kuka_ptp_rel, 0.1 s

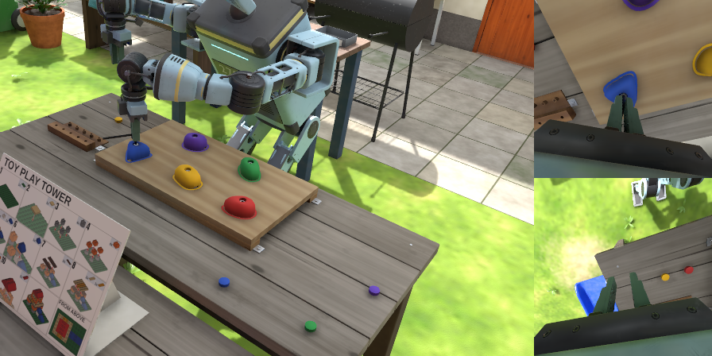R joints 125 75 -73 129 103 -104 56, 382 -337 955, 0 0 -100, -1 100 0, 25. L joints 123 11 -83 69 88 -97 32, 600 49 904, 1 0 -100, 42 91 0, 6. Torso joints 335. Base. Camera 1433 1190 1684, -66 -52 -54, -66 75 9

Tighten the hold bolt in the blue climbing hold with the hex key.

L: PTP_REL {A1 -0.17, A2 0.02, A3 0.22, A4 0.11, A5 -0.30, A6 -0.20, A7 -9.12}
L: GRIP(0.0)
